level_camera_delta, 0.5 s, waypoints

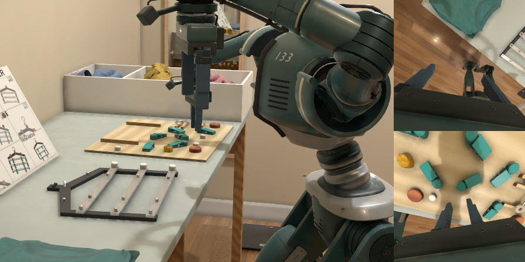R 6 497 2015, 0 100 0, -29 0 96, 34. L 0 210 1069, 0 100 0, -20 0 98, 110. Base. Camera 556, 0 25 97, 100 -2 0

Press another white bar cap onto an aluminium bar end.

R522504534500500500500 L500500501 B500500500
